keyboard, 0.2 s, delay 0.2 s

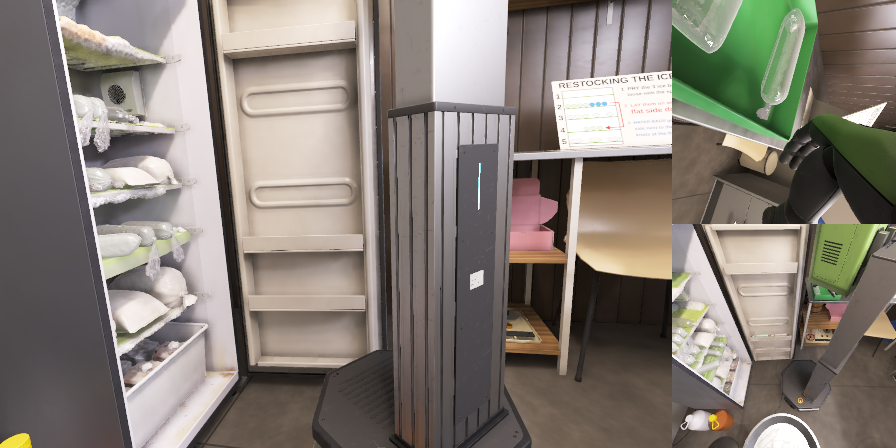R 471 -72 1272, 42 62 -66, 77 14 63, 54, tips 15 12 124, 21 81 125, 4 82 125, -13 82 122. Base. Camera 882, -1 19 98, 100 5 0

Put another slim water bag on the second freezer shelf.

> d15 r6 w36 i7 e10 l2 x1
